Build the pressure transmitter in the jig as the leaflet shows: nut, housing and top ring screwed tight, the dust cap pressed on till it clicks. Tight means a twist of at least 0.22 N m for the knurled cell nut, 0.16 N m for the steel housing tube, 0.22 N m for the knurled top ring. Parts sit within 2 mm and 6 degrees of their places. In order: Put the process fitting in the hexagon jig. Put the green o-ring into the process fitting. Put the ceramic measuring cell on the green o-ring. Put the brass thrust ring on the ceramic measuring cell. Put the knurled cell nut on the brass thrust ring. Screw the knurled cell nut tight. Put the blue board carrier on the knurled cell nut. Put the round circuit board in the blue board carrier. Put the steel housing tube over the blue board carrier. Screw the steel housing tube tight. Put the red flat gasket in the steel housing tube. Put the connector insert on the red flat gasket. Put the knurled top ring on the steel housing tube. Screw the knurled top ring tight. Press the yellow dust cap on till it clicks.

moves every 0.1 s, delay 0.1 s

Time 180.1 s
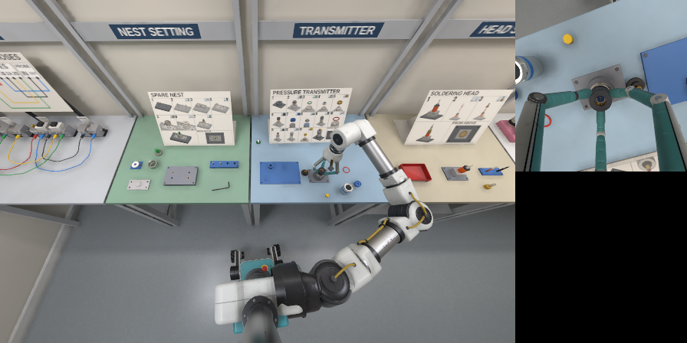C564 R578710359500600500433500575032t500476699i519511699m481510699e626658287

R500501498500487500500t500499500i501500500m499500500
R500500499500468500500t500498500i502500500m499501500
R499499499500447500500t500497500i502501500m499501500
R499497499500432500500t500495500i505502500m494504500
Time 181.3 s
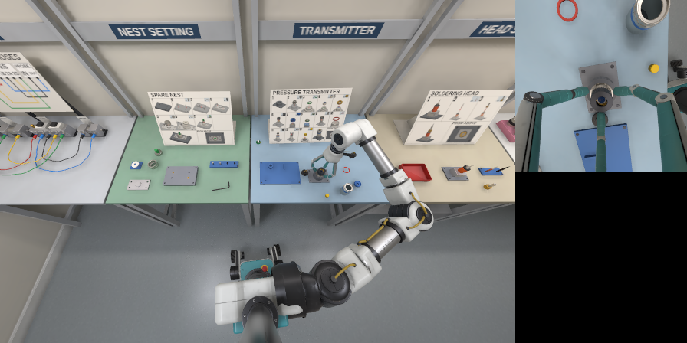C564 R578709359500600500454500411048t500470700i526515699m474515700e626657287

R499498499500421500500
R499498499500421500500
R499499499500421500500
R499499499500422500500e502497497
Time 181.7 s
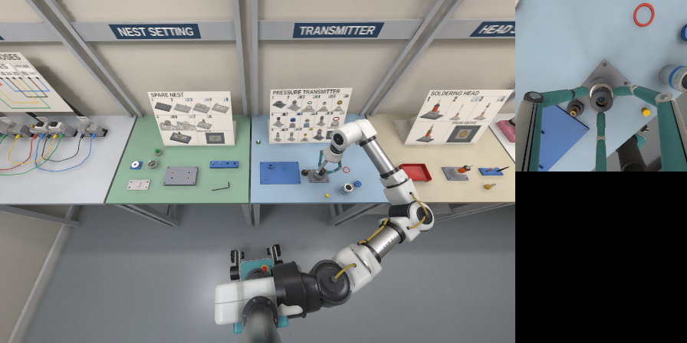C564 R578709359500600500540500408048t500470700i526515699m474515700e626657287

R499499498500422500500
R499498499500421500500
R499498499500421500500
R499498499500421501500
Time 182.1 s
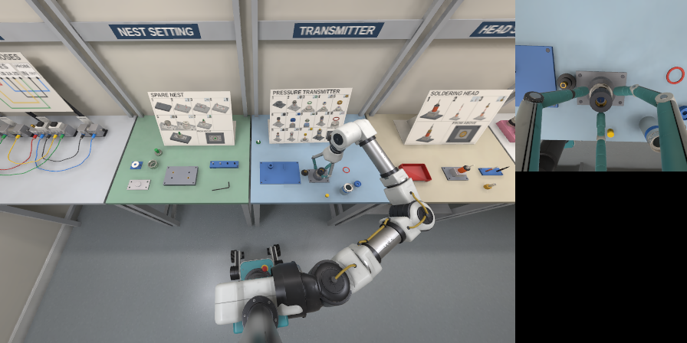C564 R578709359500600500596500473048t500470700i526515699m474515700e626656287

R499499499500422501500
R499499498500422500500
R499499499500421500500
R499498499500421500500
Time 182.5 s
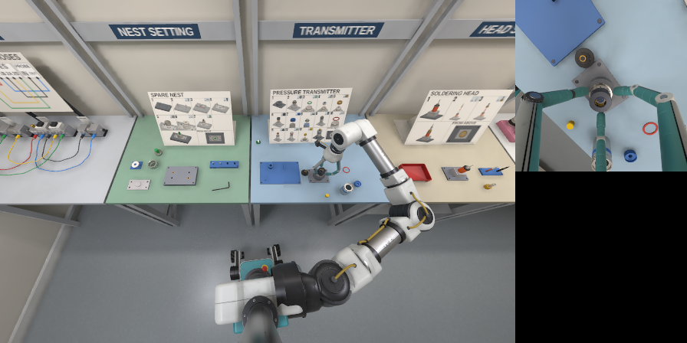C564 R578709359500600500582500557048t500470700i526515699m474515700e626657287

R499498499500421500500
R499498499500422500500e501497499
R499499498500426500500
R499499499500446500500
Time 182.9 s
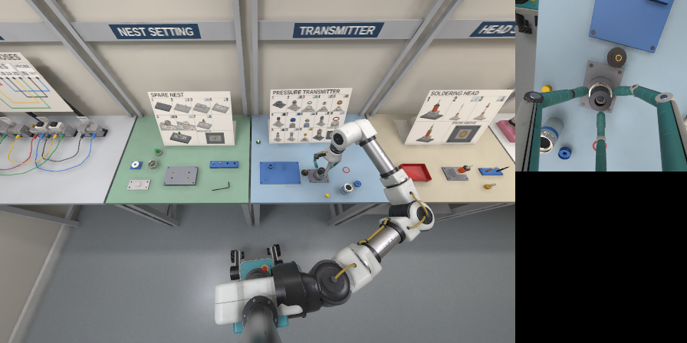C564 R578709359500600500507500600048t500470700i526515699m474515700e626656287

R499499499500469500500
hold
hold
hold
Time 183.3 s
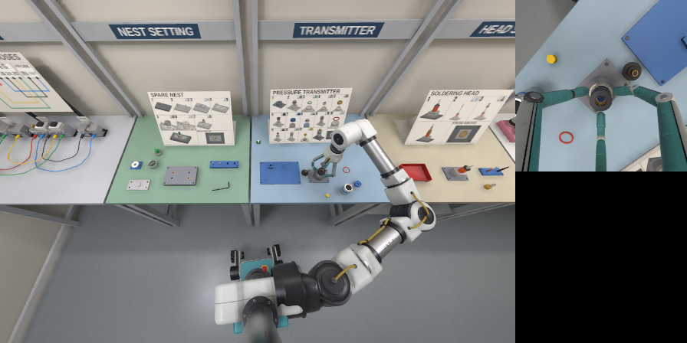C564 R578709359500600500471500596048t500470700i526515699m474515700e626656287

hold
hold
R498498498500501500500t500506500i496498501m504498500
R498498498501503500500
R498499498501508500500t500506500i496497500m504498500
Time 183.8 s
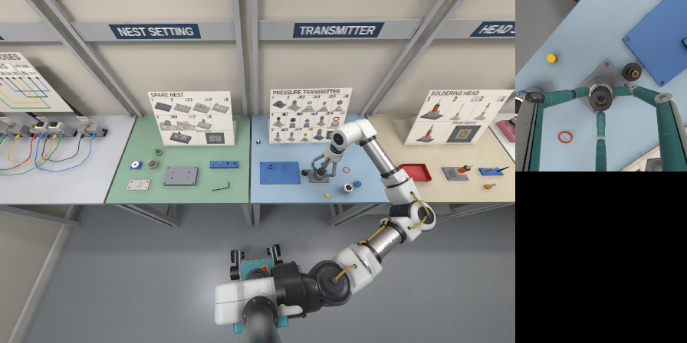C564 R578709359500600500471500596040t500474700i523514700m477513699e626656287

R499499499500516500500t500506500i495497500m504498500
R499499499500535500500t500501500i495497500m504498500
R498499500500554500500i495497500m504497500
R498500499500568500500t500506498i495498498m504497498
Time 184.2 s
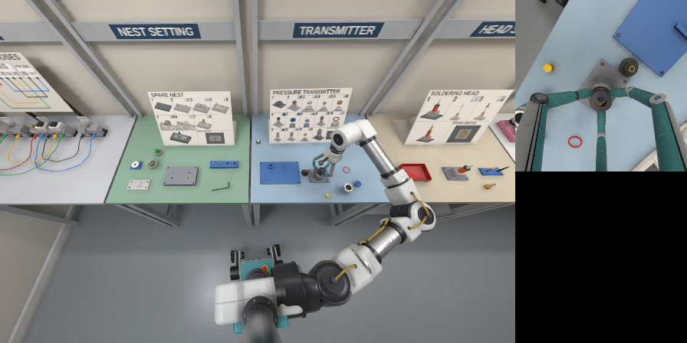C564 R578709359500600500504500600035t500475700i520511700m480512700e626656287

R499500499500575500500t500513496i489495496m510493496
R499499498500577500500t500517495i485492494m516488494
R499499499500578500500t500513497i488494496m512489496e501499498
R499499499500578500500i487493496m513487496
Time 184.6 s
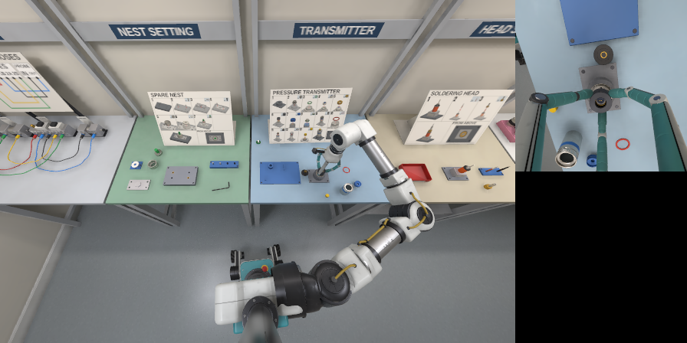C564 R578710359500600500570500571031t500478699i518510699m481514699e626657287

R499498498500579500500t500513497i486492495m514486495
R499499498500579500500t500514496i485492495m515485494
R499499498500579500500i484491494m516484493
R499499498500578500500t500516495i482490493m517483492
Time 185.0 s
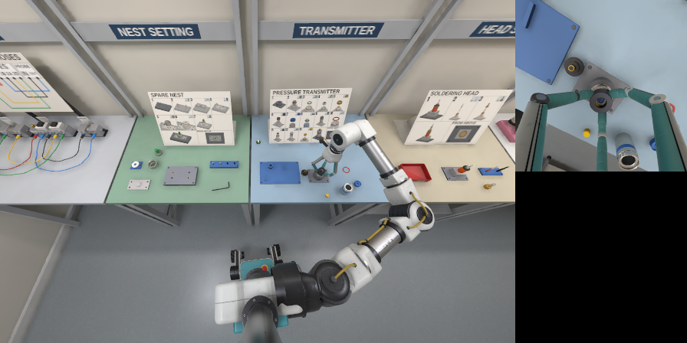C564 R578710359500600500598500480031t500479699i518511699m481513699e626657287

R498499498500578500500m517483493
R498499498500578500500
R498498498500578500500i481491493m516483493e501499499
R498498499500579500500
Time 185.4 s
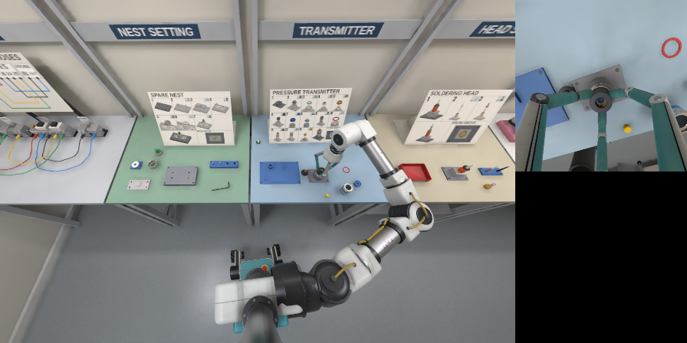C564 R578710359500600500556500417031t500479699i518511699m481513699e626657287

R497499499500579500500
R497499499500579500500
R497499499500578500500
R497499499500578500500m516482493
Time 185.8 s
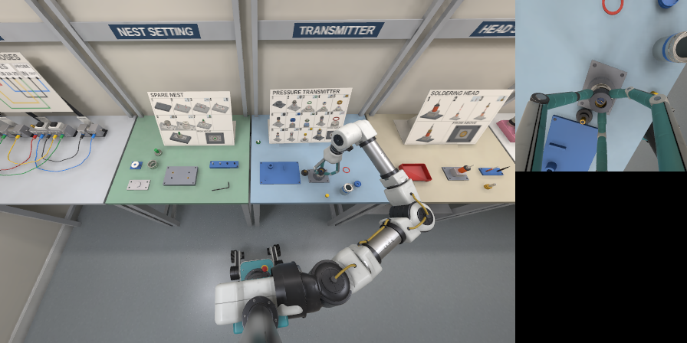C564 R578710359500600500471500404031t500479699i518511699m481513699e626657286

R497499500500578500500
R498499500500578500500e500498500
R498499500500578501500
R498499500500579501500i483491494
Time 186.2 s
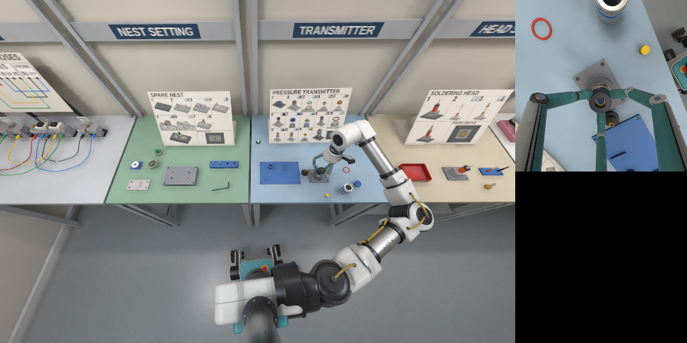C564 R578710359500600500404500471031t500478699i517511699m480512699e626657287

R499499500500579500500
R499499500500579500500
R499499500500574500500
R499499500500554500500
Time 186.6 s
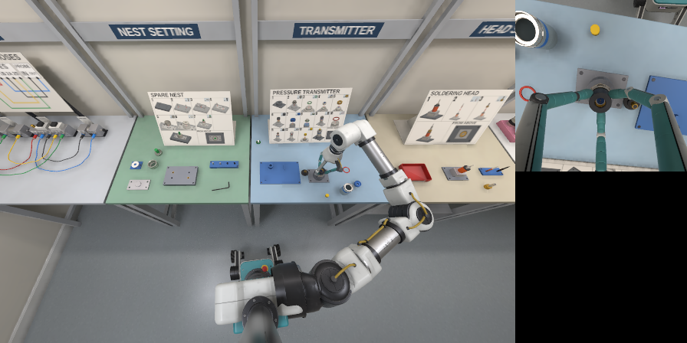C564 R578710359500600500417500555031t500478699i517510699m480512699e626658287

hold
R499499500500513500500
hold
hold
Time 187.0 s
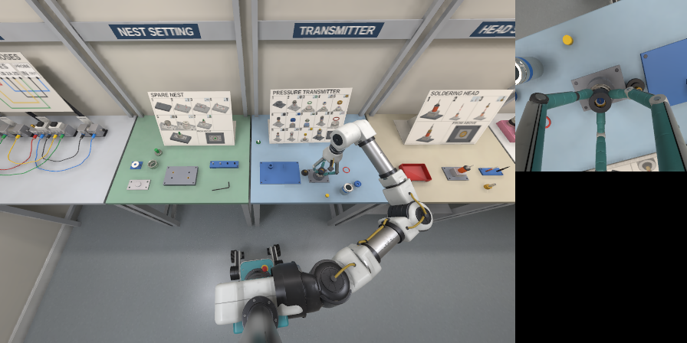C564 R578710359500600500434500575031t500478699i517510699m480511699e626658287

R499498499501500500500
Ri484491495
hold
hold
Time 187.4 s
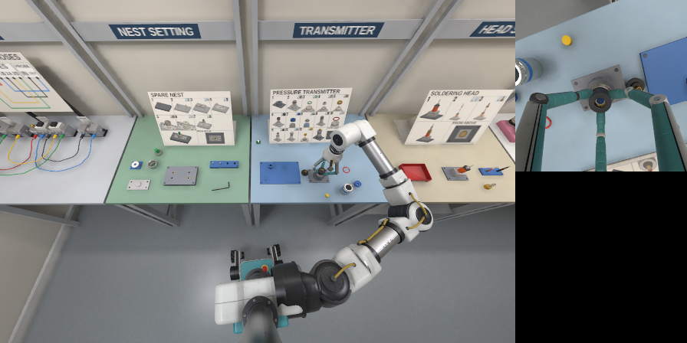C564 R578710359500600500434500575031t500478699i517510699m479511699e626658287

Rt500508498i492495498m509491497
R500499500500498500500t500501500i500500499m501500500
R500499500500495500500t500499500i501501500m499500500
R499499499500487500500t500499500i501501500m499501500
R499499499500468500500t500498500i501501500m498501500
R499498499500447500500t500498500i502501500m497501500
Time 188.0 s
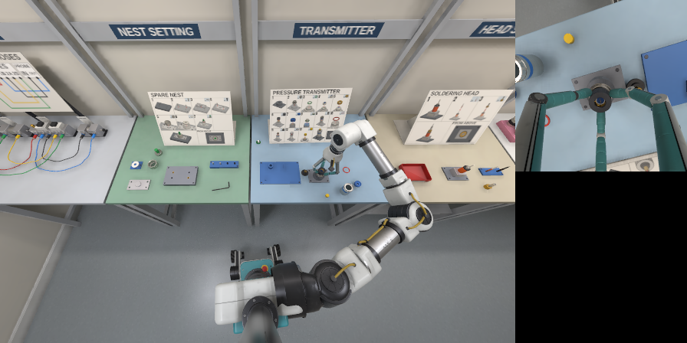C564 R578710359500600500428500569036t500475700i519512699m478512700e626658287

R499498499500432500500t500494500i507503500m496502500
R499498499500424500500t500495500i506503500m497502500
R499498499501422500500t500497500e502497497
R499498499501421500500
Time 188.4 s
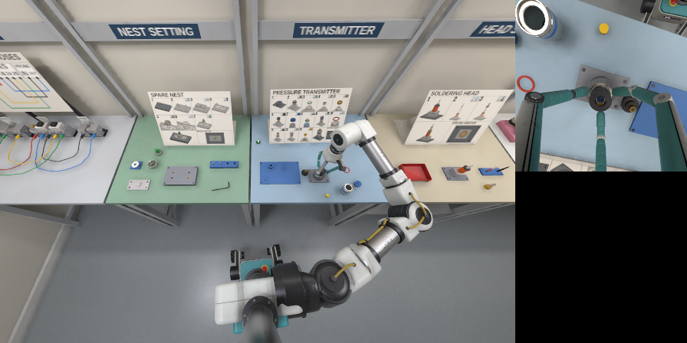C564 R578710359500600500400500502047t500469700i526515699m474515700e626658287

R499498498501421500500
R499498498500421500500
R499498499500421500500
R499498499500421500500
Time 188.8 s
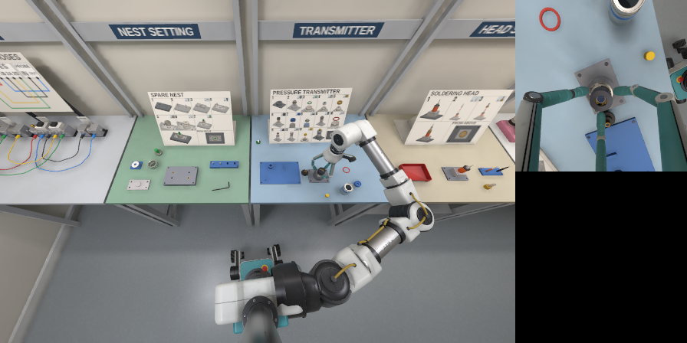C564 R578710359499600500435500424048t500469700i526515699m474515700e626657287

R499498499501421500500
R499498499501421500500e502497497
R499498499501421500500
R499498499501421500500
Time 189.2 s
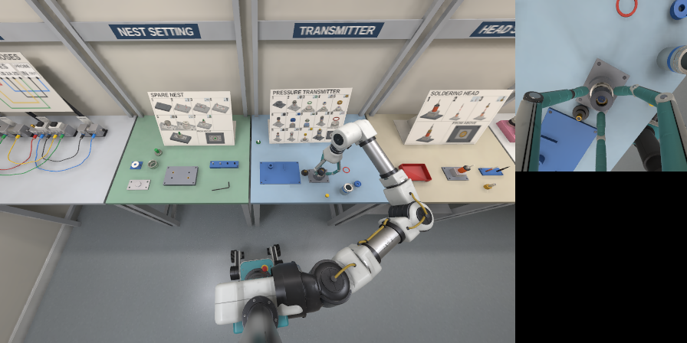C564 R578710359499600500519500402048t500469700i526515699m474515700e626657287

R498499498501422500500
R499499498500422500500
R499499499500421499500
R499498499500421500500
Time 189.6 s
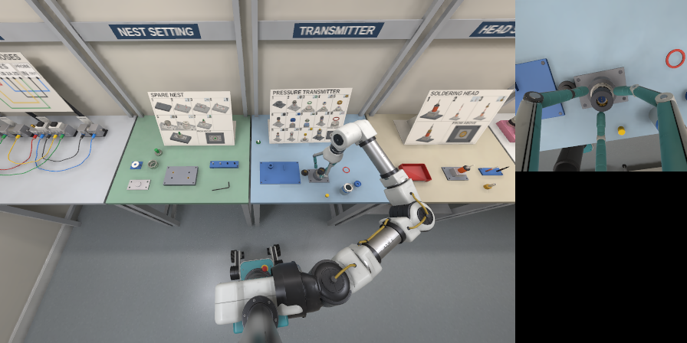C564 R578710359500600500588500452048t500469700i526515699m474515700e626657287

R499499499501421500500
R499498499501421500500
R499499499501421500500e502497497
R499498499500421500500
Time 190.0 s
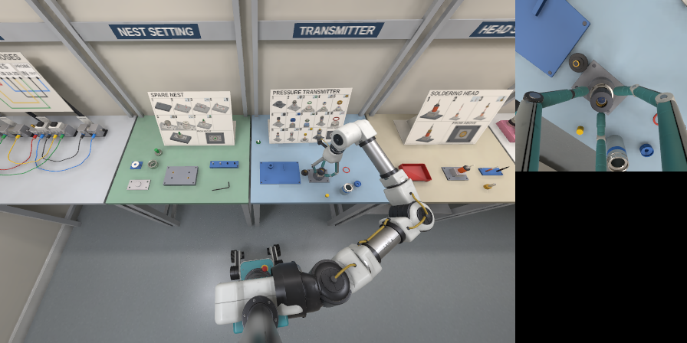C564 R578710359500600500592500538048t500469700i526515699m474515700e626657287

R499498499500421500500
R499499499500421500500
R499499499500421500500
R499499499500425499500
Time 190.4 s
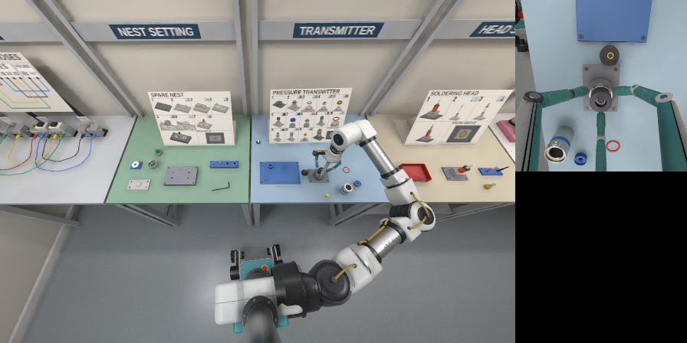C564 R578710359499600500528500596048t500469700i526515699m474515700e626656287

R499498499500446499500
R499498499500470500500
hold
hold
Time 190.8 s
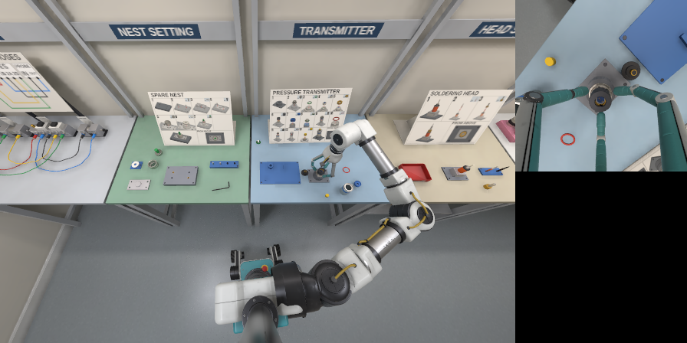C564 R578710359500600500472500596048t500469700i526515699m474515700e626656287

R499499498
hold
Rt500506500i496498500m505497500
R498499499501502499500
R498499499501505499500t500506500i496498500m505497500
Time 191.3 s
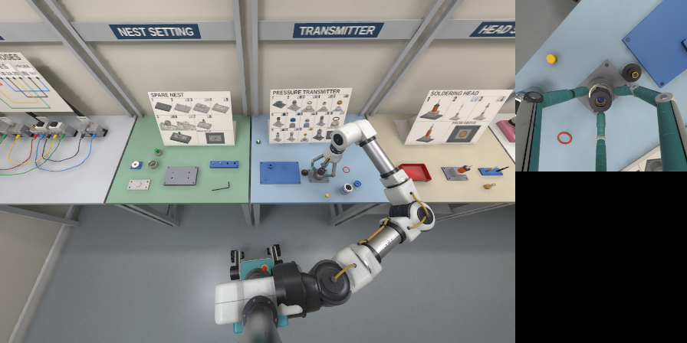C564 R578710359500600500470500595042t500473700i524514699m476513700e626656287

R499499499500510500500t500506500i496498500m505497500
R499499499500524500500t500506500i496498501m501500500
R499499499500545500500t500500499i496497500
R498499499500562500500t500503499i499499500m503498499e500499500
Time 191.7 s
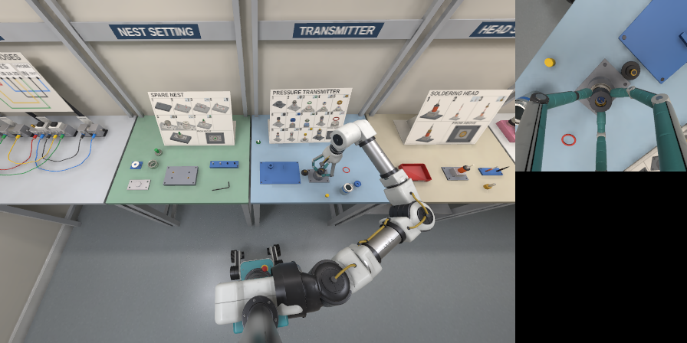C564 R578710359500600500487500599035t500477700i520512700m479513700e626657287

R499499499500572500500t500509498i492496497m510494497
R499499499500576500500t500515496i486493495m517489494
R499499499501578500500t500513496m515488494
R499499499501579500500m514487495
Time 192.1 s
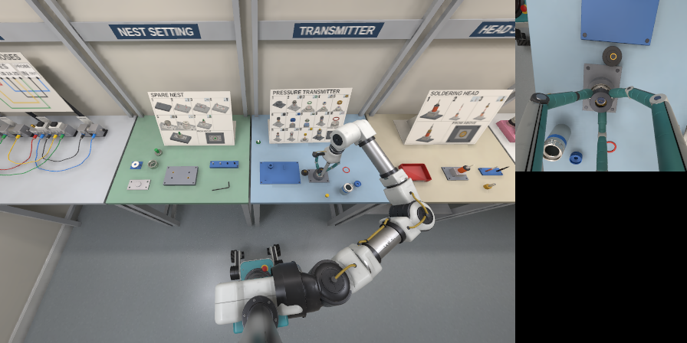C564 R578710359500600500561500579032t500479699i519511699m481514700e626657287

R499499499501579500500t500513496i485493495m516485494
R499499499500579500500t500514496i484492494m517484493
R499499499500578500500t500515496i482491494m518484493e501499499
R499499498500578500500m518483493
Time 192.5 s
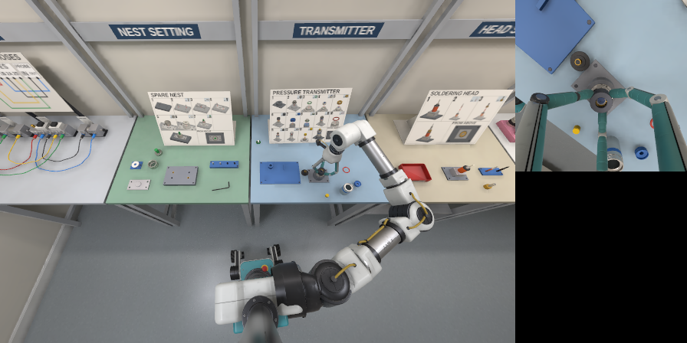C564 R578710359500600500600500502031t500479699i518511699m481514700e626657287

R499499498500578500500t500515495i481491493
R498499498500579500500
R498499498500579500500
R498499498500578500500
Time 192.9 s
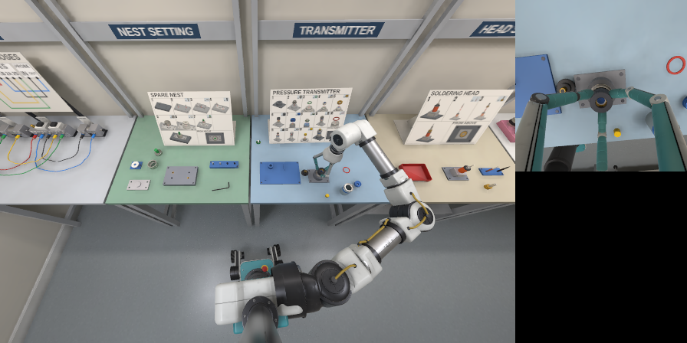C564 R578710359500600500565500424031t500479699i518511699m481513700e626657287

R498499498501578500500
R497499498501578500500
R497499499500579500500m518482492e501500498
R497499499500579500500
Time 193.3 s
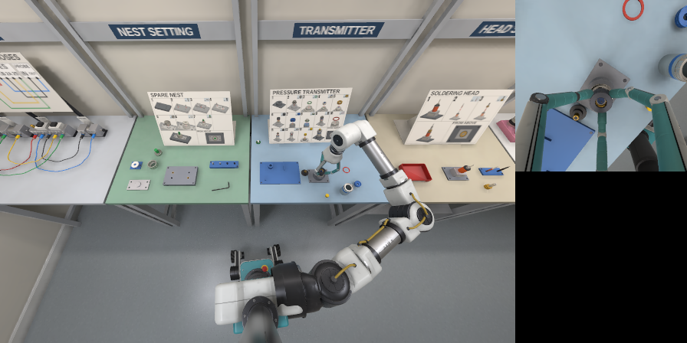C564 R578710359500600501483501401031t500479699i518511699m481513700e626657286

R498499499500578500500
R498499499500578500500
R498499500500578500500
R498499500500579500500
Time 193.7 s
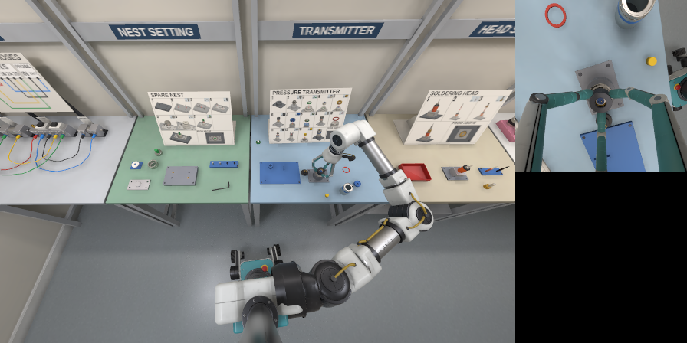C564 R578710359500600500413500451031t500478699i518511699m480512700e626658287

R498499500501579500500t500516496i482493494
R498499500501579500500e502500497
R499499500501578500500
R499499500501565501500
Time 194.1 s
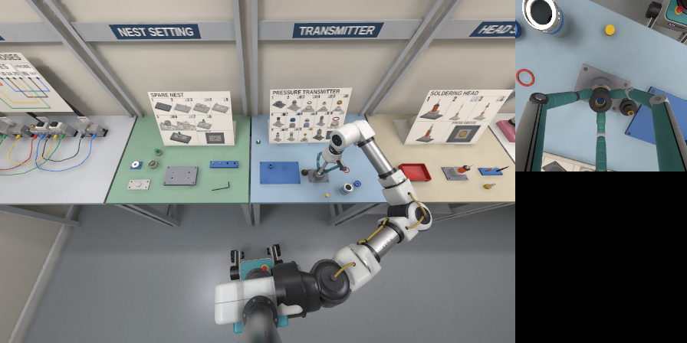C564 R578710359501600500407501536031t500478699i517511699m480511700e626658287

R499499500500542501500
hold
hold
hold
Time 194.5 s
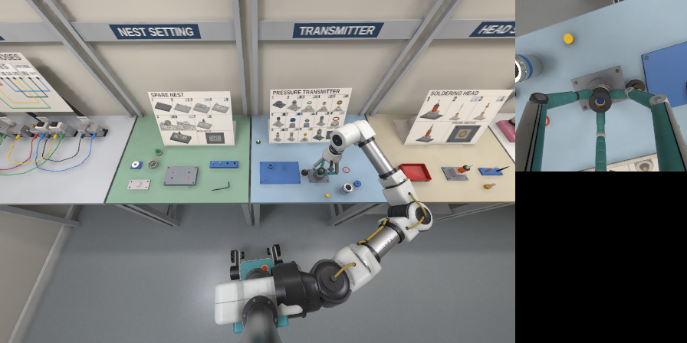C564 R578710359500600500433500574031t500478699i517511699m479511700e626658287

hold
Rt500513497i488494496m515488495
R499499499501498500500t500504499i496498499m505496499
R499499499501495500500t500499500i501500500m499500500
R499499499500487500500t500499500i501501500m499501500
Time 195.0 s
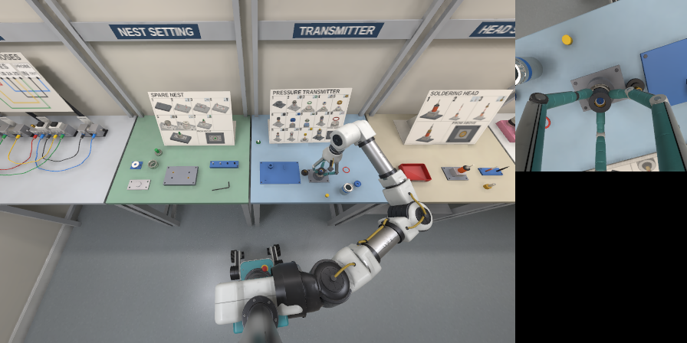C564 R578710359500600500433500574033t500477700i517511699m479511700e626658287

R500499499500468500500t500499500i501501500m499501500
R499498499500447499500t500498500i502501500m498501500
R499498499500432499500t500495500i505503500m495503500
R499498499500425499500t500495499i506503500
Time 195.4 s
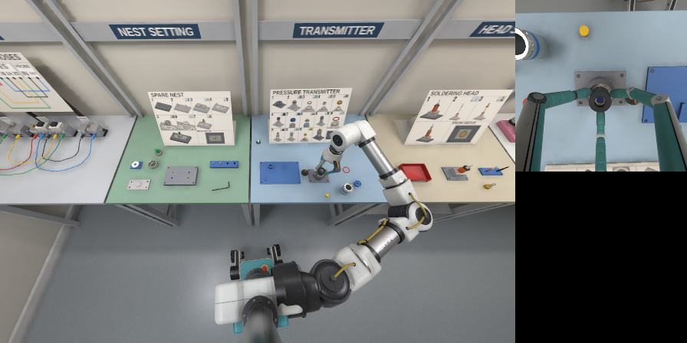C564 R578710359500600500406500534040t500473700i521513699m476513700e626658287

R499498499500422500500t500497500m498502500e501497499
R499498499500421500500i503501500
R499498499500421500500
R499498499500421500500
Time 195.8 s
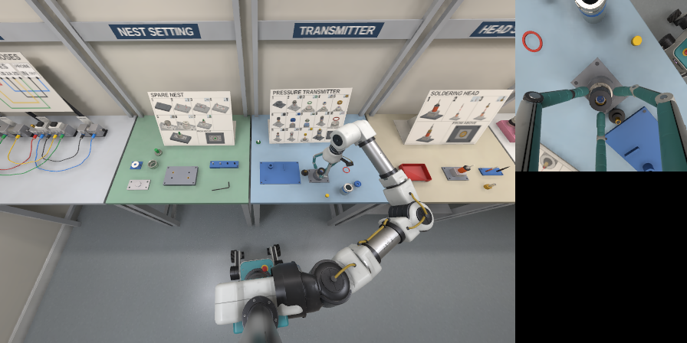C564 R578710359500600500414500449048t500470700i526515699m473515700e626657287

R499498499500421500500
R499498499500421500500
R499499498500422500500
R499499498500422500500e502497497
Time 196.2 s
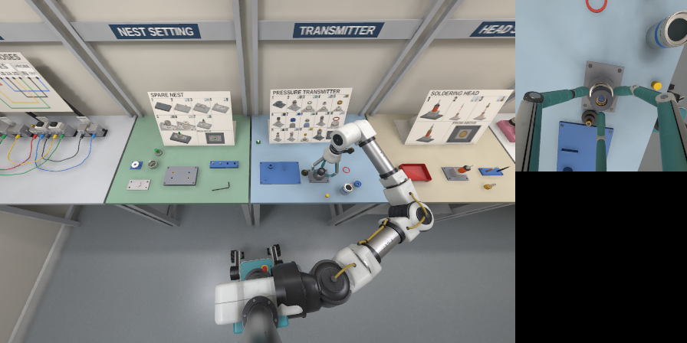C564 R578710359500600500486500401048t500470700i526515699m473515700e626658287

R499499499501421500500
R499498499501421500500
R499498499501421500500
R499499499500421499500
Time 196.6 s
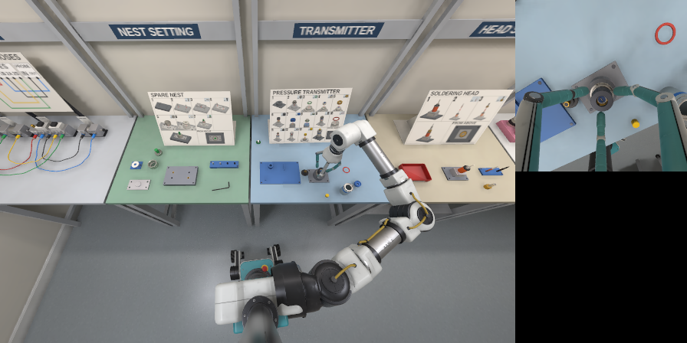C564 R578710359500600500559500419048t500470700i526515699m473515700e626657287

R499499499500421499500
R499499499500421500500
R499498499500422500500
R499498499500422500500
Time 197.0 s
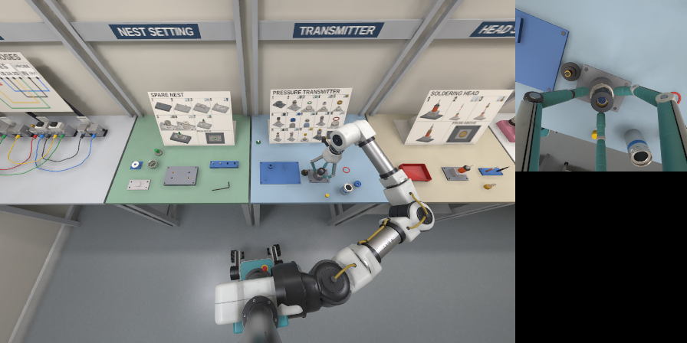C564 R578710359500600500600500506048t500470700i526515699m473515700e626657287

R499498499500421500500e502497497
R499499499500421500500
R499499499500421500500
R499499498500421500500
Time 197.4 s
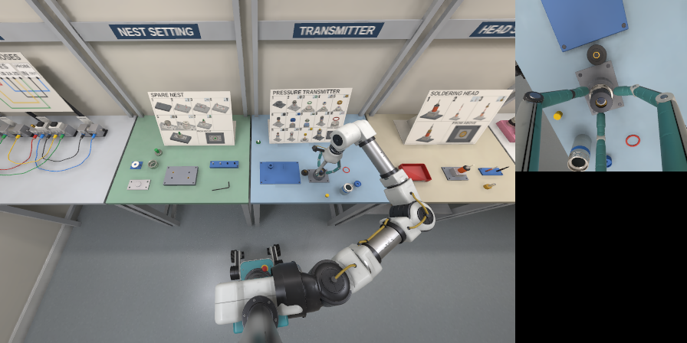C564 R578710359500600500567500574048t500470700i526515699m473515700e626656287

R499498499500421500500
R499498499500426499500
R499499499500446499500
hold
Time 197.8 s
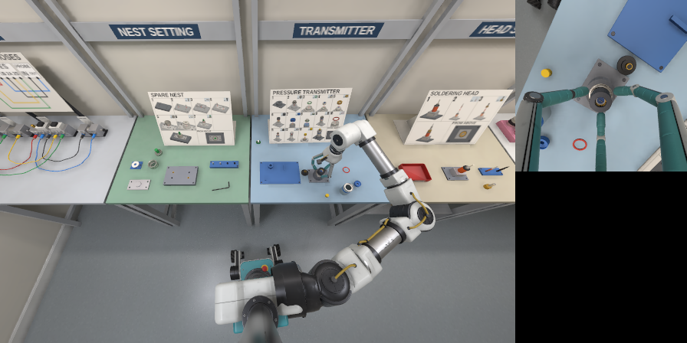C564 R578710359500600500481500598048t500470700i526515699m473515700e626657287

R499499499500488500500
R499498499500496500500
hold
hold
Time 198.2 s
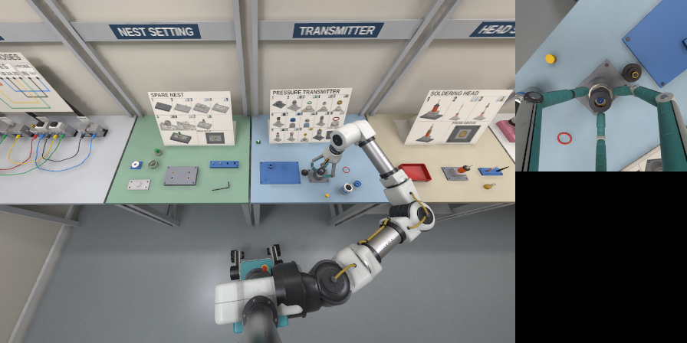C564 R578710359500600500470500595048t500470700i526515699m473515700e626657287

hold
R499499498500501500500t500505500i497498501m505497500
R499499498500503500500
R499499499500508500500t500505500i496498500m506497499
R499499499500515500500t500505500i495497500m505497500
R499499499500533500500t500505500i495497500m501499500
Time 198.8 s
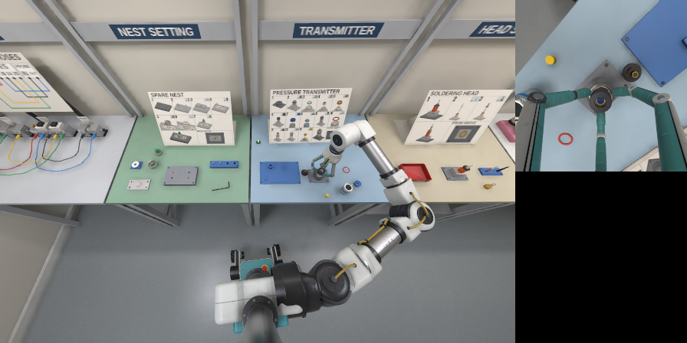C564 R578710359500600500475500597038t500475700i522513700m478513700e626657287

R499499499500551500500t500501500i496497500
R499499499500564500500t500502499i498499499m503498499e501499499
R499500499500569500500t500508497i491496497m512493496
R499499499500572500500t500514496i484493495m519489494
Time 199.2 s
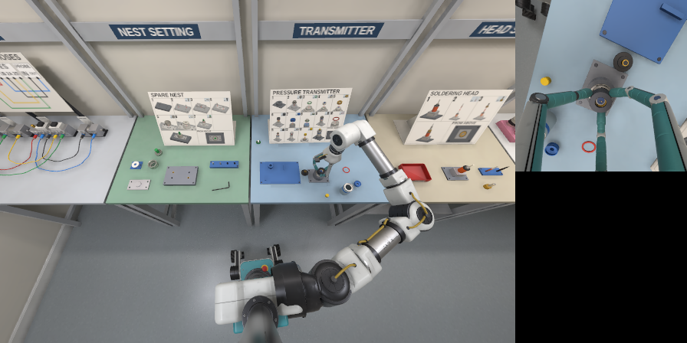C564 R578710359500600500530500595034t500476700i520511700m479513700e626656287

R499499499501573500500t500517495i480490493m521486492
R499499499501573500500m519485492
R499499499500573500500i480491493m519484492
R499499499500573500500
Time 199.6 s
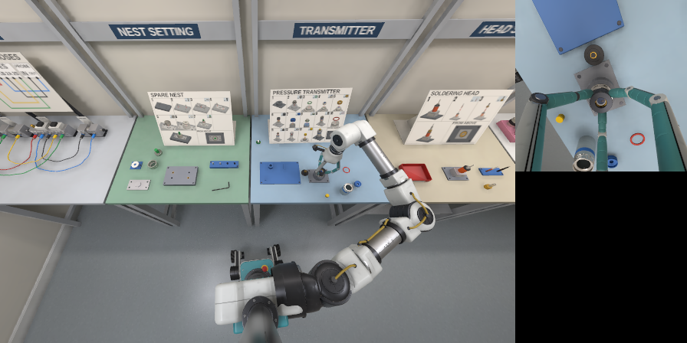C564 R578710359500600500590500543031t500478699i519510699m481513699e626657286

R499499499500573500500t500515496m518484493
R499498498500573500500e501499498
R498498498500573500500
R498498498500573500500
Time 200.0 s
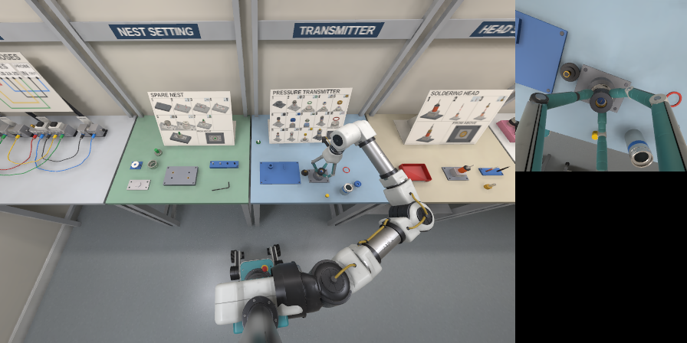C564 R578711359500600500593500464031t500479699i519511699m481513699e626657286

R498499498500572500500i480492493m518483493
R498499498500572500500
R498499499500573500500
R498499499500573500500
